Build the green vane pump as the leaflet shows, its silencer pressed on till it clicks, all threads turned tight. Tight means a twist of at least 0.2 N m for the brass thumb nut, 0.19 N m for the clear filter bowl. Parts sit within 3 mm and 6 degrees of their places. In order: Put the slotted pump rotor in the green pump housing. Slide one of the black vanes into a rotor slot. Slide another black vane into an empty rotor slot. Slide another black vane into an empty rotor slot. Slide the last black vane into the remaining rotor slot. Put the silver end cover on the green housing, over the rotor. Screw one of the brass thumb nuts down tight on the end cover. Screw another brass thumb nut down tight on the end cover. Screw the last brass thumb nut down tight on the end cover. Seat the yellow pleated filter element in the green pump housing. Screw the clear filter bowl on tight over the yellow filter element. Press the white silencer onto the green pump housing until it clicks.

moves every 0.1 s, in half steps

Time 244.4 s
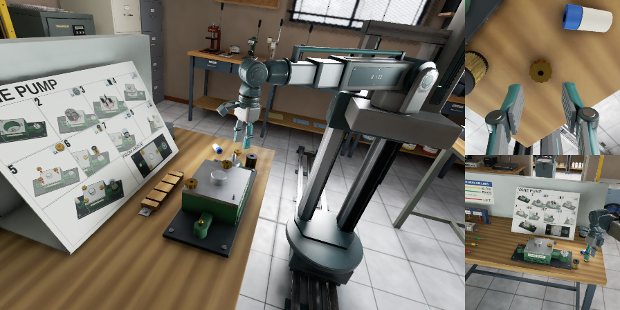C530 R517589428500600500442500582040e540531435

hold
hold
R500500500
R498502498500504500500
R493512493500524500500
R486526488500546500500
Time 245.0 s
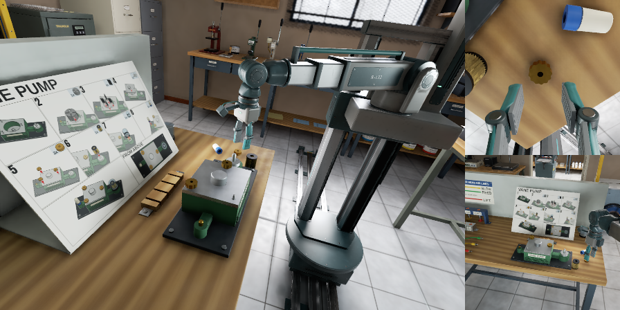C530 R516589427500600500444500583040e540531435

R484540486500546500500
R486546488500532500460
R493536493
hold
hold
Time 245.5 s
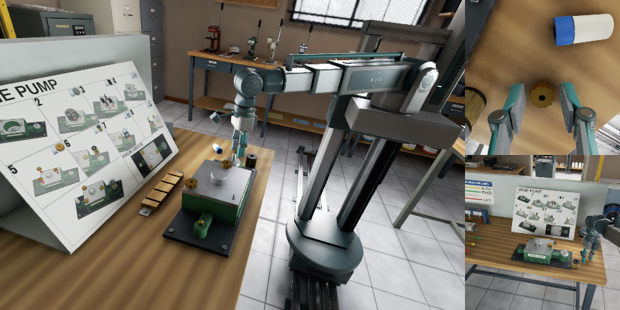C530 R514596425500600500462500593032e538537433

hold
hold
hold
hold
hold
hold
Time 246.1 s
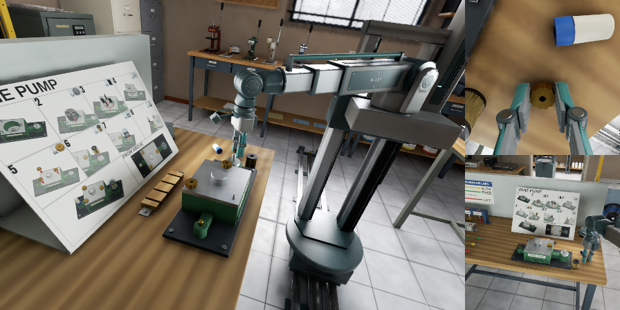C530 R514596425500600500462500593025e538537433

R499480494500492500500
R499456482500476500500
R496430459500440500500
R495416435500404500500
R493410412500376500500
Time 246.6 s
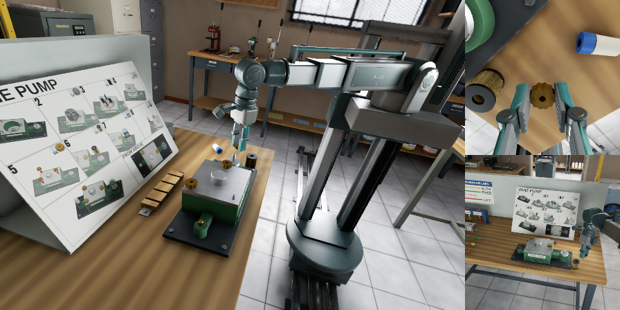C530 R514588421500600500441500581025e537530429

R493410398500362500500
R492422392500360500500
R492438390500362500500
R490458385500362500500
R491474381500360500500
